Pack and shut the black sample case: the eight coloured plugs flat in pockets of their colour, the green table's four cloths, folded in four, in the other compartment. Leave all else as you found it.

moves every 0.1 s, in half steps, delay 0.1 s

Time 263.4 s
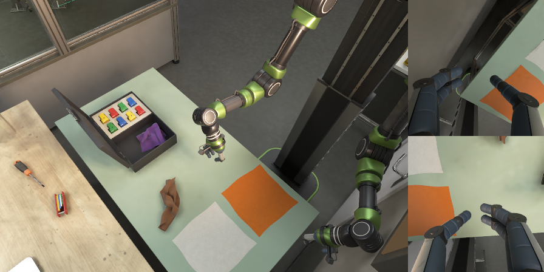C557 R519766396500600500432500573017t500483646i512516647m488516647e575714462 L614768304501600500404501529050t500534646i512467647m488467647e667717377

hold
hold
hold
hold
hold
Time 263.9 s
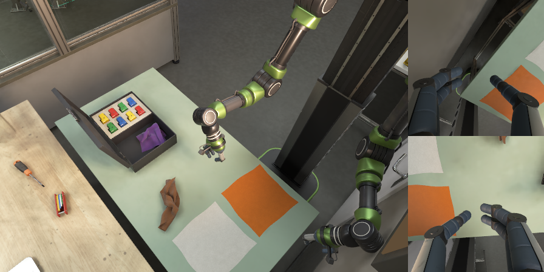C557 R519766396500600500432500573017t500483646i512516647m488516647e576714462 L614768304501600500404501529050t500534646i512467647m488467647e667717377

hold
hold
hold
hold
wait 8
R504504500501496502500t500494500i500507500m500507500 L498504504499508498500t500498500i500501500m500501500
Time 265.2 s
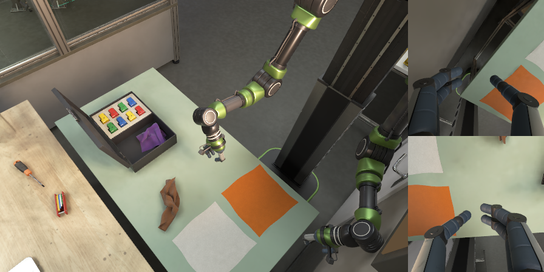C557 R519766396500600500432500573017t500483646i512516647m488516647e576714462 L614768304501600500404501529050t500534646i512467647m488467647e667717377

R507510496502490503500t500488500i500512500m500512500 L494512506495516496500t500496499i500503499m500503499
R511520491503480505500 L488522507491528494500t500496500i500503500m500504500
R515526486503474505500 L485528509489536490500t500498500i500502500m500502500
R518532484501470506500 L478530511489542490500t500495499i500504500m500504500
R520532483501468506500 L478532513489544490500t500499500i500501500m500501500
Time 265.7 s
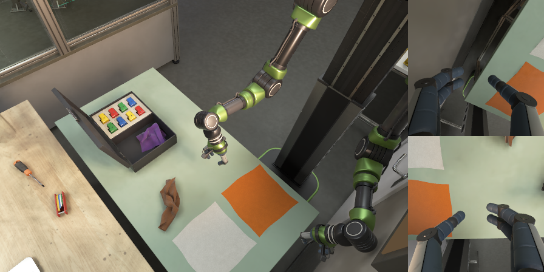C557 R520769395497600501425497566039t500471646i512528647m488527647e576714461 L612772305504600495410506544043t500531646i512470646m488470647e666717377

R520532483501468506500 L477532516489546490500t500495499i500503499m500503499
R521530485503468505500 L478532518489548490500t500501500i500501500m500501500
R524530486503468505500 L476530519492548491500m500500501
R524530486503468505500 L475530520493548492500m500499501
R526530484503466505500 L475528520493548492500
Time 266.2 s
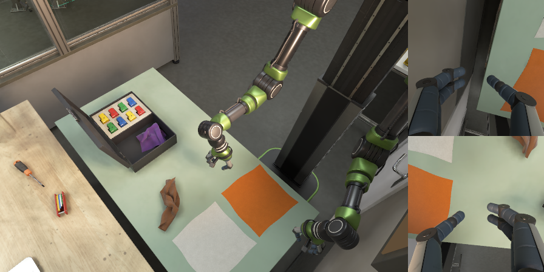C557 R524776391493600502412493547040t500471646i512528647m488528647e576713458 L607779308508599486430515569039t500529645i512472646m488472647e662716376

R527530486502466503500 L474528523494548494500
R529530487502466503500 L475526524496548493500
R529528487501468502500 L474526527497548495500
R529528487501468502500 L475526529499548494500
R530528489501466502500 L476526531499548494500
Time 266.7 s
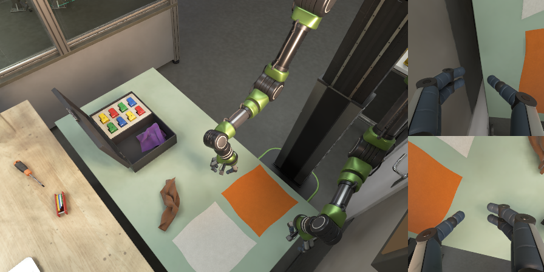C557 R530782388490599502404490525040t500471646i512528647m488528647e577712454 L602785312507598480458521588040t500529645i512472646m488472647e658715375

R532526490503466501500 L476526533500548496500
R533526492503466501500 L477524535500548496500
R534526491502466499500 L476524538502548496500
R534526491502466499500 L477524540504548495500
R535526493501466497500 L479522538504548495500
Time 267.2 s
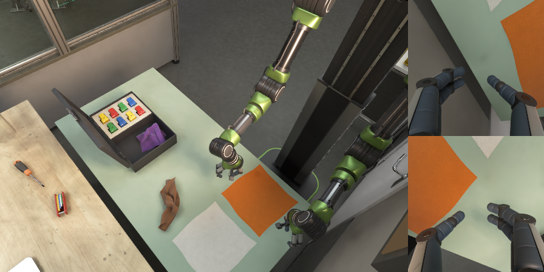C557 R536788385489599501401489501040t500471646i512528647m488528647e577711451 L597790318503598479490522597040t500529645i512472646m488472647e655714376

R535524493501466497500 L478522541504548495500
R536524494501466497500 L481520542505548497500
R537524496501466497500 L481522546507548496500
R538522498502466496500 L484520547509548495500
R541522498502466496500 L486520550509548495500
